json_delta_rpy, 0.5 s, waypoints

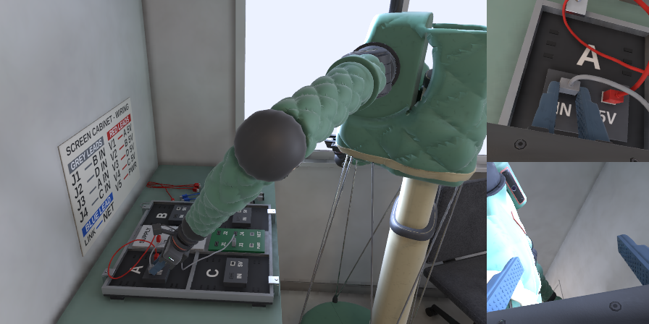R 244 -188 1178, 20 47 86, 98 -15 -14, 110. L 524 666 930, 59 28 -76, 43 -90 0, 21. Base. Camera -108 1272 1664, 44 -80 -41, -87 -48 1

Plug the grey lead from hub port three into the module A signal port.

{"right": {"position": {"x": -0.1, "y": -0.2, "z": 0.0}, "rotation": {"roll": 0.0, "pitch": -0.1, "yaw": 0.0}}, "left": {"position": {"x": 0.4, "y": 0.1, "z": -2.2}, "rotation": {"roll": -0.1, "pitch": 0.5, "yaw": 0.0}, "grip": 0.32}}
